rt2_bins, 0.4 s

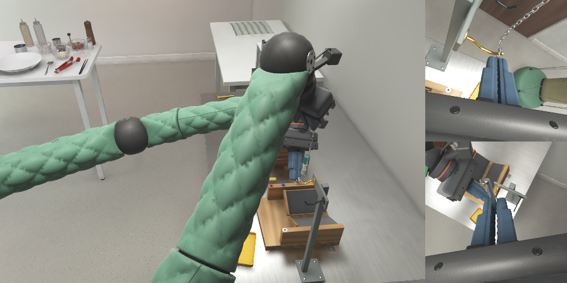R 996 158 575, 45 30 -84, 56 -83 0, 4. L 1014 227 360, -17 -70 -70, -95 -7 30, 1. Camera 707 -415 981, 11 80 -60, 99 -15 -1

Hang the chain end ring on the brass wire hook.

0 135 128 121 128 128 128 255 135 128 121 130 130 128 255
